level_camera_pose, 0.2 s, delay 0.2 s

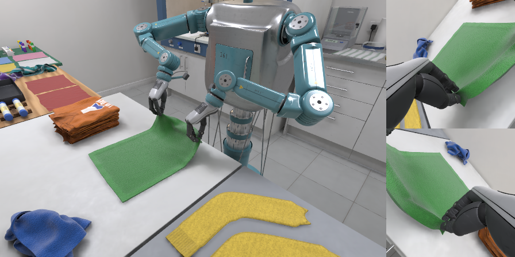R -146 459 847, 1 100 1, -58 2 -81, 0, tips 16 37 125, 21 52 126, 4 50 126. L 11 459 660, 1 100 1, 88 -2 48, 2, tips 15 -35 125, 22 -52 126, 4 -52 125. Base. Camera 1364, 0 54 84, 100 0 0
R464615462501600501442502419000t500500500i500500500m500500500 L503615415501600501588498548002t500500500i500500500m500500500 B500500500

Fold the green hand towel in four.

R457606456503600504438505422000t501514496i499490496m500496498 L496606410504600503585495553000t501487496i499508497m500503499
